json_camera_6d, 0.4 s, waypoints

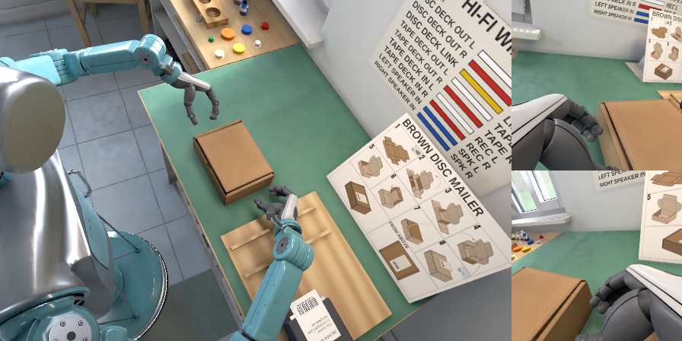R 28 71 883, -66 -24 71, 73 -45 52, 41, tips 15 19 124, 21 74 125, 4 75 125. L -150 -154 931, 17 94 31, -78 32 -54, 47, tips 15 -15 124, 21 -77 125, 4 -77 125. Base. Camera 1660, 14 -43 -89
{"right": {"position": [0.028, 0.071, 0.883], "rotation": [-0.195, -0.859, -0.473, 0.728, -0.450, 0.517], "gripper": 0.041, "thumb": [0.015, 0.019, 0.124], "index": [0.021, 0.074, 0.125], "middle": [0.004, 0.075, 0.125]}, "left": {"position": [-0.150, -0.154, 0.931], "rotation": [0.605, 0.153, -0.781, -0.779, 0.318, -0.541], "gripper": 0.047, "thumb": [0.015, -0.015, 0.124], "index": [0.021, -0.077, 0.125], "middle": [0.004, -0.077, 0.125]}, "base": [0.000, 0.000, 0.000]}

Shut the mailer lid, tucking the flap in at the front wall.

{"right": {"position": [-0.008, 0.078, 0.888], "rotation": [0.236, -0.844, -0.482, 0.755, -0.153, 0.638], "gripper": 0.039, "thumb": [0.015, 0.022, 0.124], "index": [0.021, 0.074, 0.125], "middle": [0.004, 0.074, 0.125]}, "left": {"position": [-0.141, -0.133, 0.970], "rotation": [0.649, -0.177, -0.740, -0.702, 0.235, -0.672], "gripper": 0.035, "thumb": [0.015, -0.025, 0.123], "index": [0.021, -0.069, 0.124], "middle": [0.004, -0.072, 0.124]}, "base": [0.000, 0.001, 0.000]}
